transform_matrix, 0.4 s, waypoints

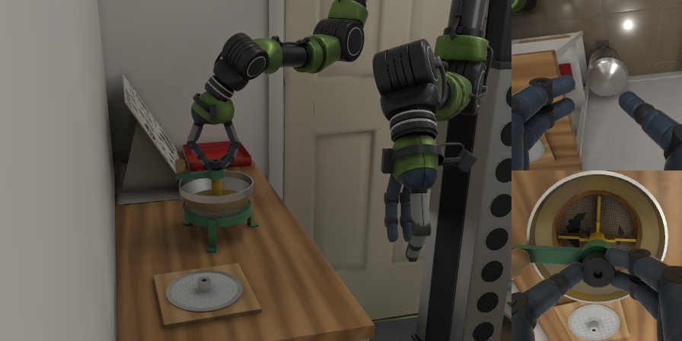R 587 100 173, -1 0 -100, -99 11 1, 18, tips 0 -19 143, 12 16 145, -12 17 145. L 387 609 208, 0 0 -100, 17 98 0, 39, tips 0 29 146, 12 -28 147, -12 -27 147. Base. Camera 737 1267 569, -19 -92 -34, -98 20 -1
right matrix: -0.115 -0.993 -0.006 0.587 -0.993 0.115 0.003 0.100 -0.003 0.006 -1.000 0.173; gripper: 0.018; thumb: 0.000 -0.019 0.143; index: 0.012 0.016 0.145; middle: -0.012 0.017 0.145
left matrix: -0.985 0.174 0.004 0.387 0.174 0.985 0.000 0.609 -0.004 0.001 -1.000 0.208; gripper: 0.039; thumb: 0.000 0.029 0.146; index: 0.012 -0.028 0.147; middle: -0.012 -0.027 0.147
base: 0.000 0.000 0.000

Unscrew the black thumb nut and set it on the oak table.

right matrix: 0.376 -0.927 0.002 0.585 -0.927 -0.376 0.001 0.101 0.000 -0.003 -1.000 0.168; gripper: 0.003; thumb: 0.000 0.018 0.120; index: 0.012 -0.014 0.130; middle: -0.012 -0.013 0.130
left matrix: -0.985 0.174 0.003 0.387 0.174 0.985 -0.001 0.610 -0.003 0.000 -1.000 0.208; gripper: 0.040; middle: -0.012 -0.028 0.147
